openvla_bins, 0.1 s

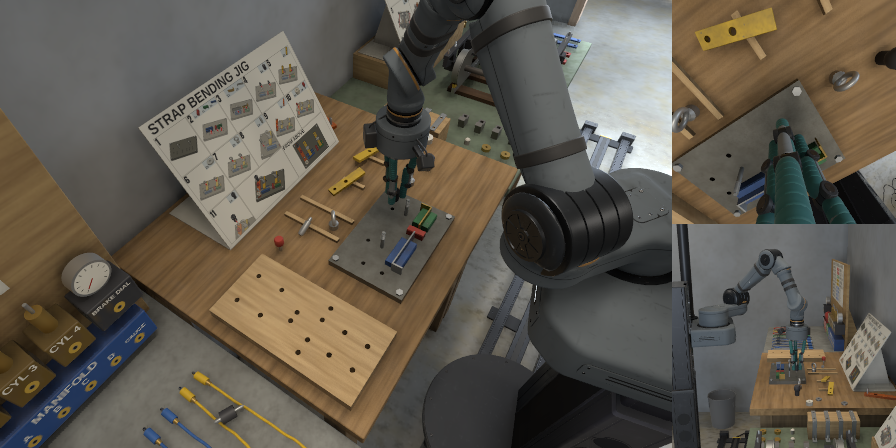R 127 -67 922, 2 64 77, 41 -71 58, 20. Base. Camera 741, -2 -63 -77

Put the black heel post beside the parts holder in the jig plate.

128 130 130 128 128 128 21 128 128 128
